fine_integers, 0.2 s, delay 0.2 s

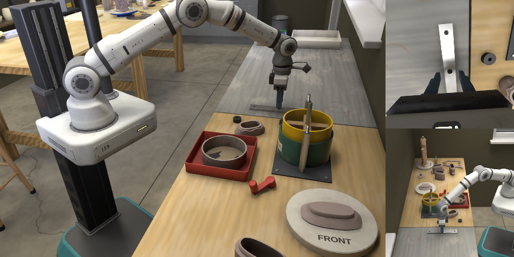R 456 580 41, 1 0 -100, 39 -92 0, 45. Base. Camera 960 -452 594, -60 62 -51, 75 66 -6
45579,57968,4104,30746,6290,106,4549,0,0,0

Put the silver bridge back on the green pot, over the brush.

45707,57939,1846,30741,6295,100,4548,1,0,0
